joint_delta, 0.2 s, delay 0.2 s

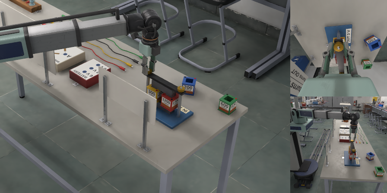R joints 31 94 162 162 0 -94 62, 718 -405 163, 0 0 -100, 100 -5 0, 27. Torso joints 690. Base. Camera -550 -1511 1260, 60 53 -59, 68 -73 4

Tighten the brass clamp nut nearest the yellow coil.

R500500500500500500593473 B500500500
